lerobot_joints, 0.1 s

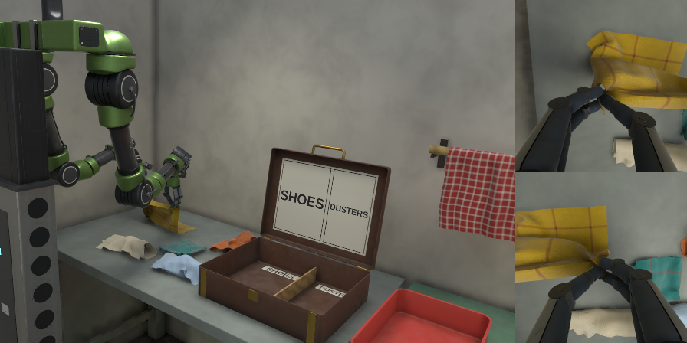R joints -18 12 95 35 -86 109, 545 -10 926, 14 0 -99, 0 -100 0, 0, tips 0 -6 147, 12 6 148, -12 7 147. L joints 6 9 99 42 -101 91, 545 198 925, 14 0 -99, 0 -100 0, 0, tips 0 6 146, 12 -6 147, -12 -6 146. Torso joints 704. Base. Camera -783 -1378 1532, 80 56 -23, 58 -81 5
{"right_j1.pos": -18.0, "right_j2.pos": 11.7, "right_j3.pos": 95.0, "right_j4.pos": 35.4, "right_j5.pos": -85.7, "right_j6.pos": 108.9, "right_grip.pos": 0, "right_thumb_x.pos": 0.0, "right_thumb_y.pos": -5.5, "right_thumb_z.pos": 146.6, "right_index_x.pos": 11.5, "right_index_y.pos": 5.9, "right_index_z.pos": 147.7, "right_middle_x.pos": -11.5, "right_middle_y.pos": 6.7, "right_middle_z.pos": 147.2, "left_j1.pos": 6.4, "left_j2.pos": 8.8, "left_j3.pos": 98.5, "left_j4.pos": 41.7, "left_j5.pos": -100.8, "left_j6.pos": 91.2, "left_grip.pos": 0, "left_thumb_x.pos": 0.0, "left_thumb_y.pos": 6.3, "left_thumb_z.pos": 145.8, "left_index_x.pos": 11.5, "left_index_y.pos": -6.1, "left_index_z.pos": 146.7, "left_middle_x.pos": -11.5, "left_middle_y.pos": -6.5, "left_middle_z.pos": 146.5, "t1.pos": 703.9, "forward.pos": 0.0, "left.pos": 0.0, "turn_left.pos": 0.0}

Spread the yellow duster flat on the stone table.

{"right_j1.pos": -18.9, "right_j2.pos": 8.3, "right_j3.pos": 95.1, "right_j4.pos": 35.5, "right_j5.pos": -84.0, "right_j6.pos": 108.9, "right_grip.pos": 0, "right_thumb_x.pos": 0.0, "right_thumb_y.pos": 11.5, "right_thumb_z.pos": 138.1, "right_index_x.pos": 11.5, "right_index_y.pos": -7.2, "right_index_z.pos": 141.8, "right_middle_x.pos": -11.5, "right_middle_y.pos": -5.4, "right_middle_z.pos": 141.8, "left_j1.pos": 6.7, "left_j2.pos": 5.3, "left_j3.pos": 98.4, "left_j4.pos": 41.3, "left_j5.pos": -99.9, "left_j6.pos": 89.8, "left_grip.pos": 0, "left_thumb_x.pos": 0.0, "left_thumb_y.pos": -8.5, "left_thumb_z.pos": 138.5, "left_index_x.pos": 11.5, "left_index_y.pos": 4.5, "left_index_z.pos": 141.3, "left_middle_x.pos": -11.5, "left_middle_y.pos": 4.5, "left_middle_z.pos": 141.8, "t1.pos": 703.9, "forward.pos": -0.1, "left.pos": 0.0, "turn_left.pos": 0.0}
